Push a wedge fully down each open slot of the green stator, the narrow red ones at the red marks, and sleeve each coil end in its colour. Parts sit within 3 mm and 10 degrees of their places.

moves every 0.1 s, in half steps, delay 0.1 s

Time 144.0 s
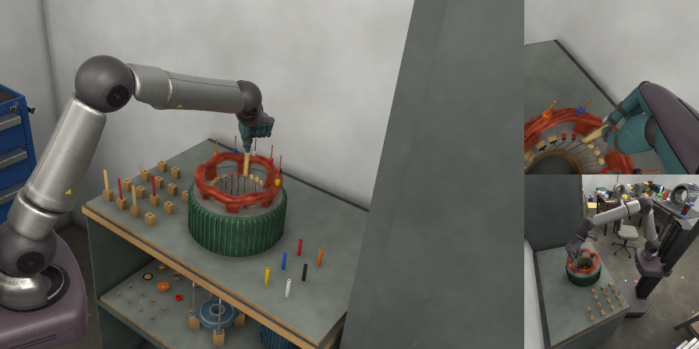C532 R506681569499599510531491595000t515539624i517552626m506545562r490542556l478542551e440604480

R499506498
R499508498
R499510498
R501512497
hold
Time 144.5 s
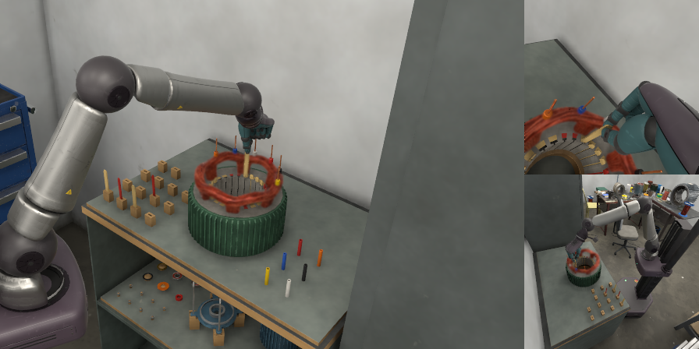C532 R506682569499599510531491595000t515539624i517552626m506545562r490542556l478542551e440604480

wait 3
Rt502505498i501494498
R498498497t501500500i500499500
Rt500498500i500502500
R498492497t500496500i500504500
R499472498t500494500i499507499m500499503r500499502l500499501
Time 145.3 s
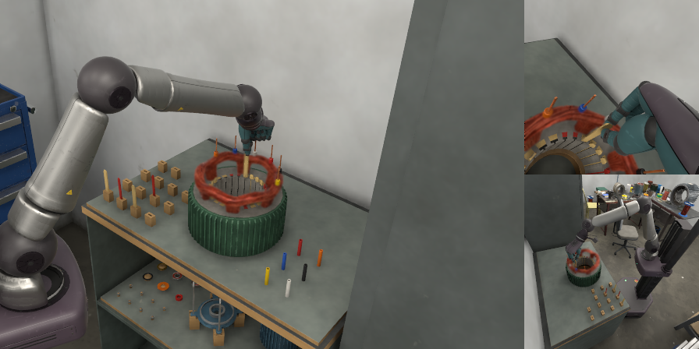C532 R506683569499599510531491595000t515537624i517553626m506545562r490542556l478542551e441604480

R498454497502498499500t500495500i498510499m500499507r500497503l500498505
R497448490502488499500t500498500i499507498m500498507r500499506l500499504
R496456481500480500500t500501500i499503500m500500503r500499504l501498504
R497472483500482500500m500500502r500500503l501499504
Ri500499501m500500502r500500502l501499504
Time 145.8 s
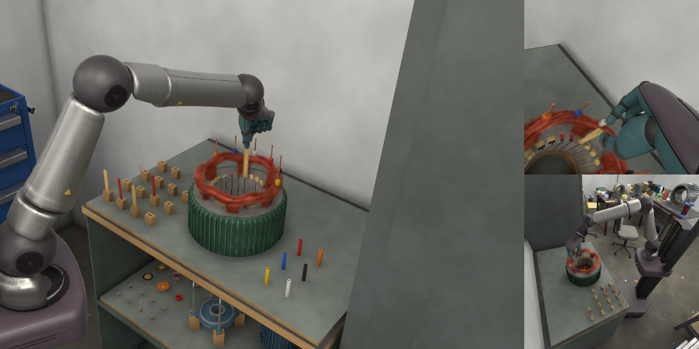C532 R506675568499599510524490597004t515533624i515561625m506543569r490540562l478539556e440603478

R497496495m500500502r500500502
Rm500500502r500500502
Rm500500502r500500502
R498498497500498500500t500504500i500496500m500500503r500500502l500500501
R493504488496488498500t500501500i500497499m500500502r500500501l500501500
R487514477493478495500t500503500i500497499r500500501e503502501
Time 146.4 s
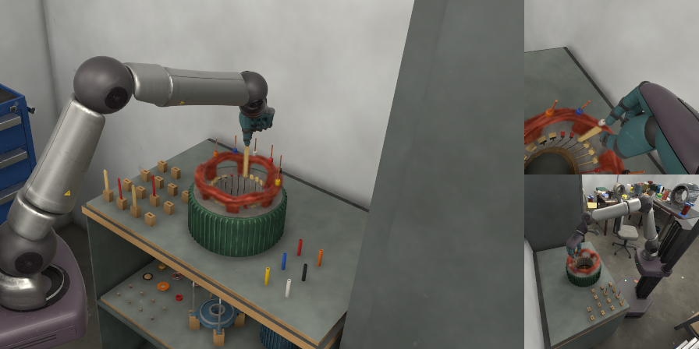C532 R506674567498599510521490597002t515535624i516559626m506543573r490540565l479539559e440603477

R484530472487464494500t500501500i500498499
R486544476485458490500i500500501
R491548484486464492500i500500501
R495546491493478495500i500501500l500499501
R497538495t500501500i500499500
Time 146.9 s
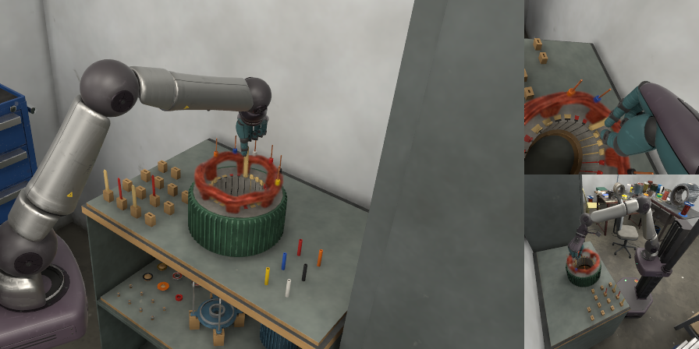C532 R503681563502600502497498600000t515537624i516557626m506543574r490540566l479540559e443605478

R498534497
R500530496500500500500
R500532496
R500542496m500501501
R498552497m500501502
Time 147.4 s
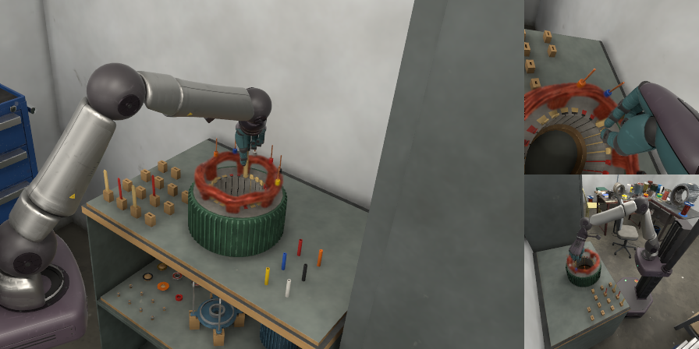C532 R503687562504600502493499600000t515538624i516556626m506543573r490540566l478539560e445606478

R496564498i500501500
R498572497m499501504
R498578497
R497584495
R497586495m500500503
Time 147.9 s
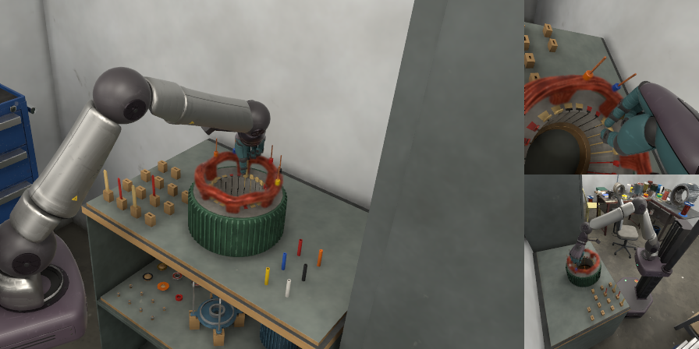C532 R503696563504600503493497600000t515538624i516557626m506544573r490540566l478539560e449609479

R497582495m500500503
R496574493
R496562493
hold
hold
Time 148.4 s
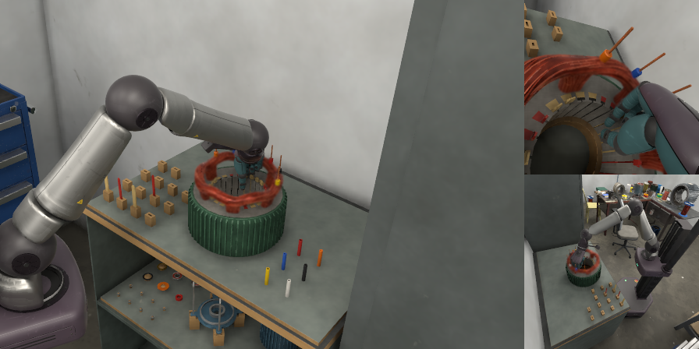C532 R504707563504600503493497600000t515538624i516556626m506544574r490540566l478539560e453612479

Rm500500502
hold
Rm500499502
hold
R497510495
R498492497i500500499
R496466493
R495432491497506502500
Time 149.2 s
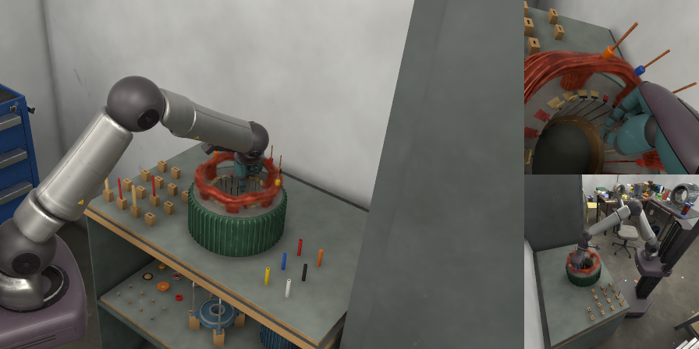C532 R503707562503600502493499600000t515538624i516556625m506543576r490540566l478539560e452612480

R489388493498516501500m500500499
R477362497498526501500i500500501
R453356506498532501500m500500498
R425368513501534502500
R391408519501534502500
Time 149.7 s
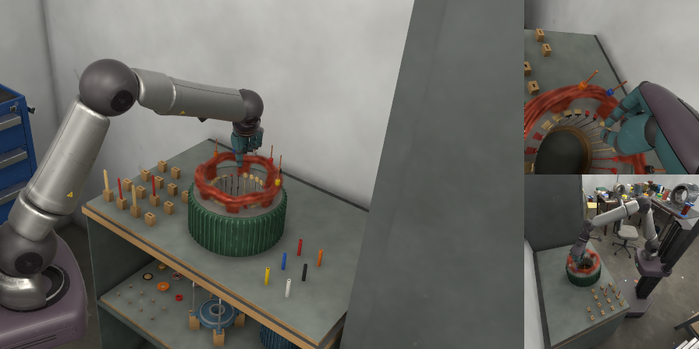C532 R500685562503600500506500600000t515538624i516556626m506543575r490540566l478539560e440603477

R365450522501536502500t500495500i499505500
R351502526499536503500
R351536526499536503500
R360566525501534502500
R368584523501534502500
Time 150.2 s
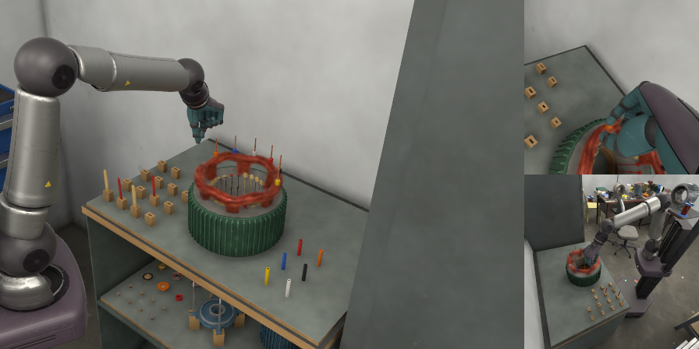C532 R469677568501600499535500594004t515533624i515560626m506543575r490540566l478539560e414594472

R380598521501534502500
R393606518501534502500
R420598514501528502500
R447580508501522502500
R473550502501514502500
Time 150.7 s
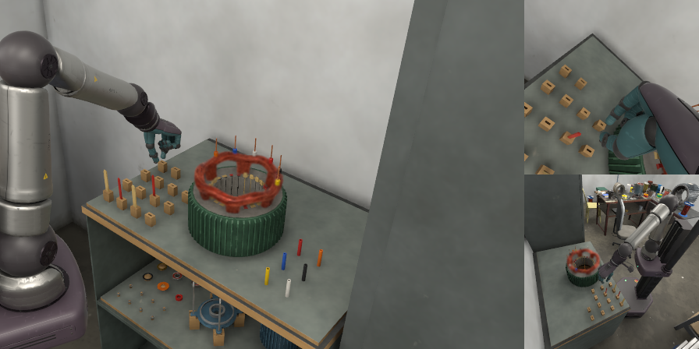C532 R447696572500600499555500584004t515533624i515560626m506543575r490540566l478539560e408595479

R490524499
hold
hold
hold
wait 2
R498514497
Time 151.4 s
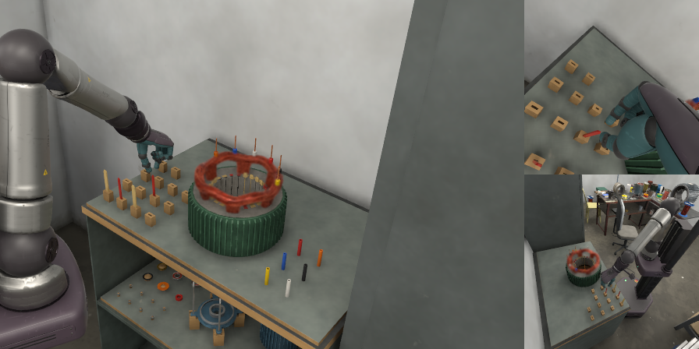C532 R443703573499600500560501580004t515533624i515560626m506543575r490540566l478539560e406596484

R498528497502500499500
R498538497
R501534497t500505500i501494500
R500526496
R500518496t500505500i501494500
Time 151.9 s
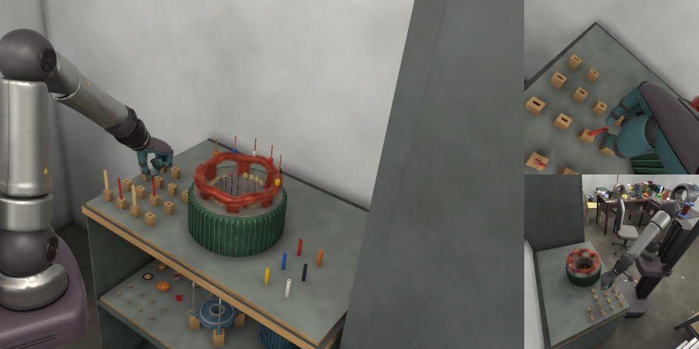C532 R443710573500600500560500580000t515536624i516557626m506543575r490540566l478539560e404598489

Rt500504500i501494499
R499504498t500504500
Rt500502500i500499500
Rt500504498i500495498m500501499l500500499
Rt501508497i502490497m500500497r500500498l501501498
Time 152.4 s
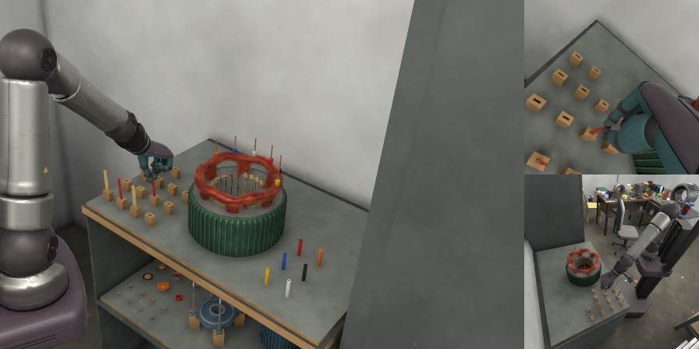C532 R443711573500600500560500580000t515539625i516554626m506543574r490540566l478539560e404598490

Rt501511496i502487495m500500497r500500497l501501497
Rm500500497
R501494497m500500497r500500497l501500497
R501472497t501511496m500500497r500500497
R501442497m500500497l500500498
R507406496500494500500m500500497r500500497l500500498
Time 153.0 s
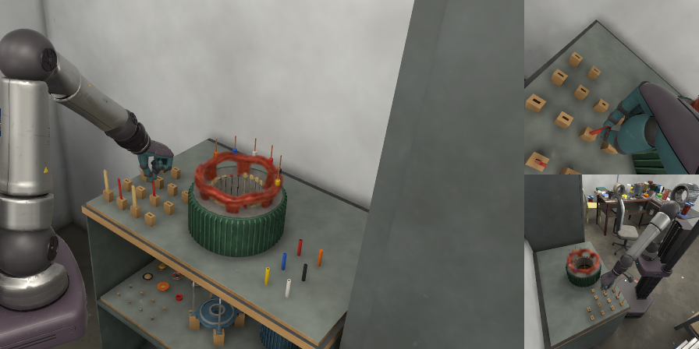C532 R443710573500600500560500580000t515539624i517552625m506543569r490540562l479539556e404598489

R519380493500486500500
R542362492502480499500m500500497r500501497l500501498
R560356488502476499500
R578358487502476499500
R590364485502474499500t502511496m500501498r499501498l500501498
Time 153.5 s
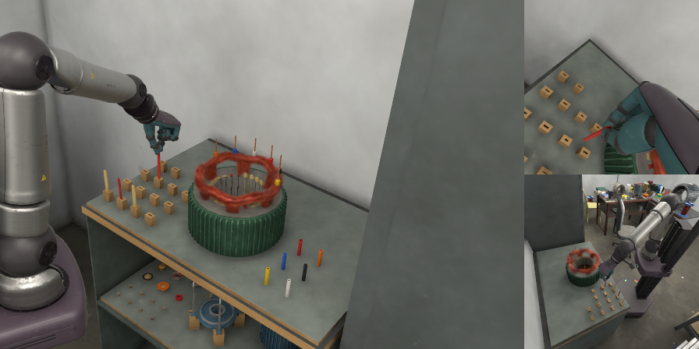C532 R451682572500600501550499587000t514539624i517552625m506544565r491541558l479540553e408593471

R604374484502474499500
R615384482504472500500e526504513
R628402482504474500500m500501499r500502499
R639426480504474500500
R643478480502474499500
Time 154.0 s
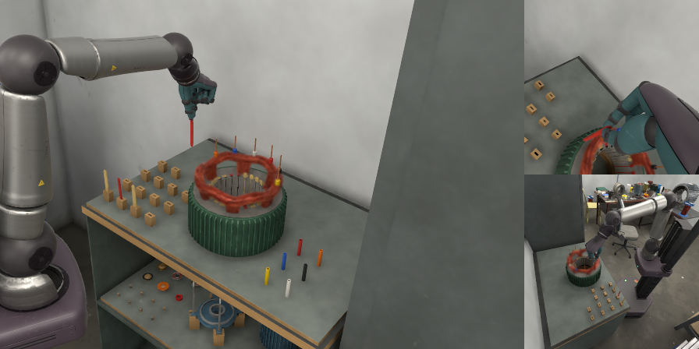C532 R473658569500600503534497594000t515539624i517552625m506545563r490542556l478541551e413594471

R636532479502474499500
R604586484502476499500
R566610487503478498500
R532602491503482498500
R512576493502488499500
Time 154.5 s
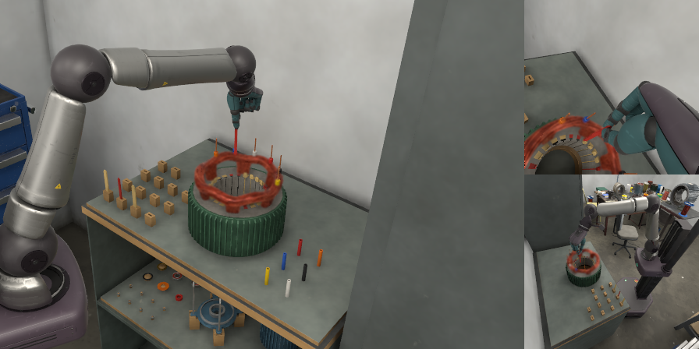C532 R500668566500600505514496599000t515539624i517552625m506545563r490543556l478541551e434601480

R502554496502492499500
R501540497502494499500
R499524498
R501510497
hold
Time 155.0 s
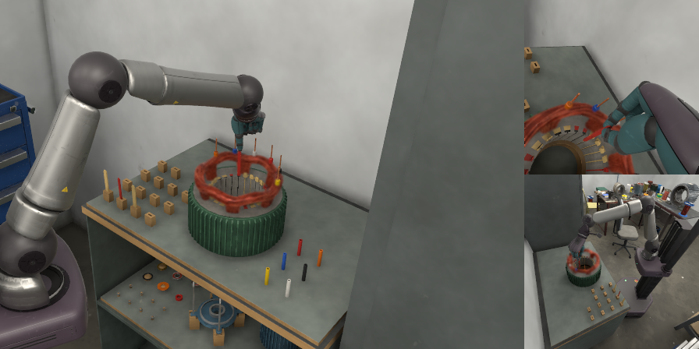C532 R501679566500600506509494599000t515539624i517552625m506545563r490543556l478541551e437603481

hold
R501500506502498503500
R503504517504498507500
R505506520504498507500t503511496
R503508517
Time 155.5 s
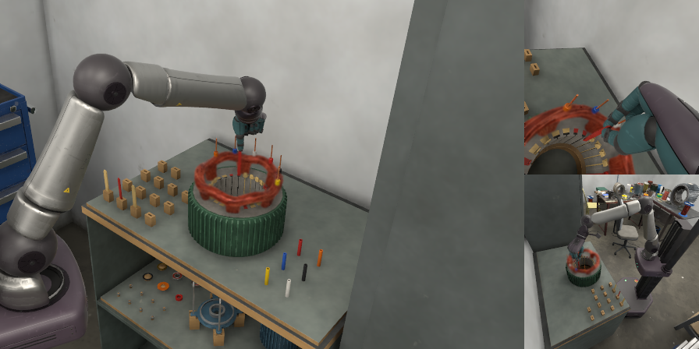C532 R501680568497600507508493599000t515539624i517552625m506545563r490543556l478541551e440604482

R501506509
hold
hold
R498500497
hold
hold
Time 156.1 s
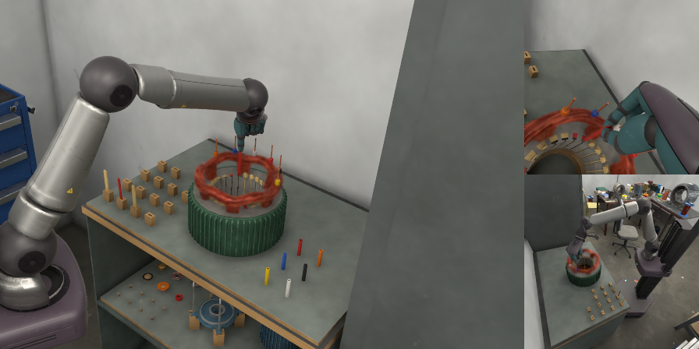C532 R501681570496600508508493599000t515539624i517552625m506545563r490543556l478541551e441605483

hold
R501500497
R501502497
R501506497
R499508498
R499510498
R498512497
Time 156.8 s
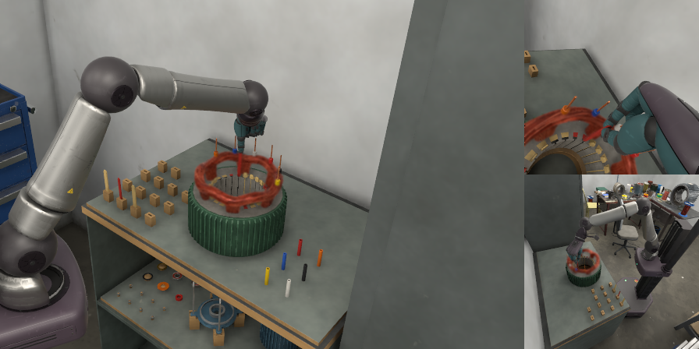C532 R502682570496600508508493599000t515539624i517552625m506545563r490543556l478541551e441605483

hold
hold
hold
R499508498
Rt502508497i501492497
R499504498t501503499i501497499
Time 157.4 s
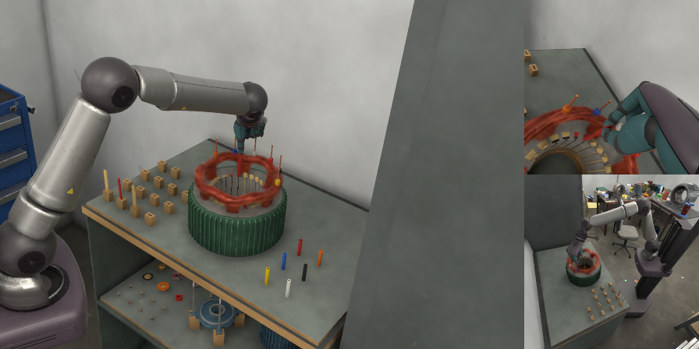C532 R501683570496600508508493599000t515540624i517552625m506545563r490543556l478541551e441606483

R499500498t500499500i500501500
R498496497t500497500i500503500
R498490497t500495500i499504500
R498472497
R500452496500498500500t500498500i499504500m500500502r500499501l500499501
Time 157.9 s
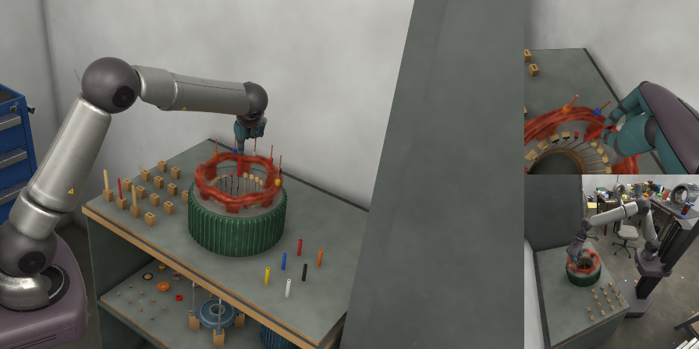C532 R501682570496600507508493599000t515536624i516556625m506545563r490543556l478541551e441605483

R500448488500488500500m500501504r500499502l501498503
R501456481500480500500t500500501i500503500m500499505r500498506l500498505
R502472483500482500500m500498508r500499504
Ri500501500m500497505
Rm500500502r500500502l501500502
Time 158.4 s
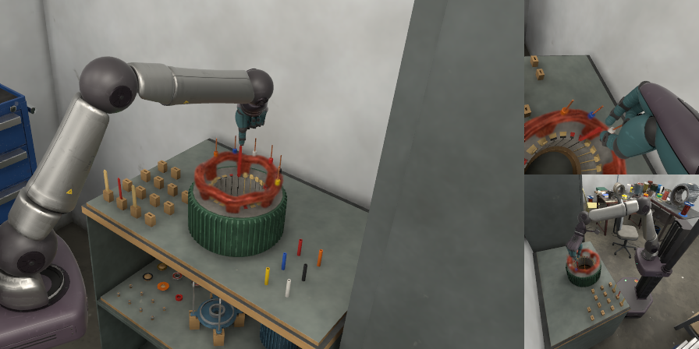C532 R502674568496600507499493600003t515534624i516560625m506544569r490541561l478539555e441605482

Rt500499500m500500502
Rr500500502l501500502
R497500495500498500500t500503500i500496500m500500503r500499504l500500503
R495506484498488497500t500503500i500499500m500500501r500499503l500500502
R492514474496476493500t500503500i500497500m500500501
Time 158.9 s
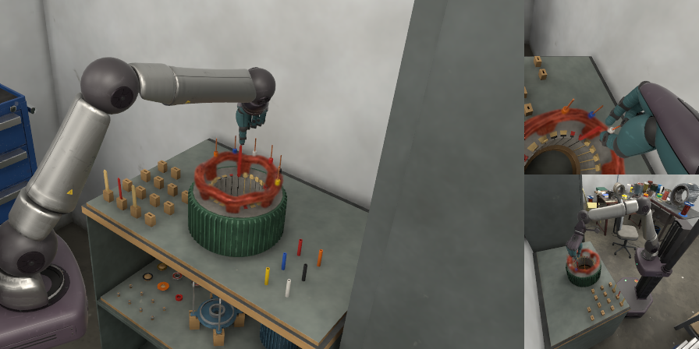C532 R502674567496600507497493600001t515535625i516558626m506544574r490540565l479539559e442605481

R492530470494462490500t500502499
R491542473493454488500t500501500i500499500
R494548482494462490500i500499500
R495546491496474493500
R497540495
